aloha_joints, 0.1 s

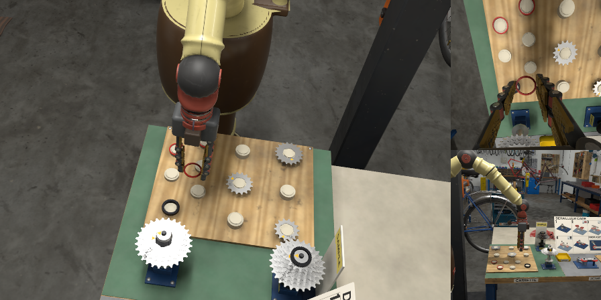R joints 0 22 25 87 1 46 3, 635 5 127, 0 1 -100, 5 100 1, 40. Torso joints 266. Base. Camera 1315 48 1023, -64 2 -77, -8 99 10
[-0.003, 0.387, 0.433, 1.527, 0.013, 0.795, 0.044, 0.31, 0.266, 0.000, 0.000, 0.000]

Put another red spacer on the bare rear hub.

[0.012, 0.486, 0.359, 1.372, 0.009, 0.918, 0.033, 0.25, 0.266, 0.000, 0.000, 0.000]
